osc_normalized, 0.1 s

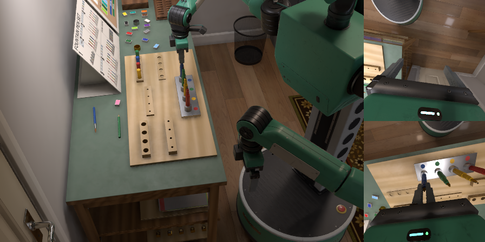R 354 -478 149, 1 1 -100, 41 91 1, 9. L 531 178 244, 0 0 -100, 42 91 0, 110. Base. Camera 1037 690 1230, -34 -59 -73, -85 53 -4

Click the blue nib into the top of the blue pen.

[0.001, 0.000, -0.016, 0.000, 0.000, 0.000, 1.00, 0.000, 0.000, 0.000, 0.000, 0.000, 0.000, -1.00, 0.000, 0.000, 0.000]
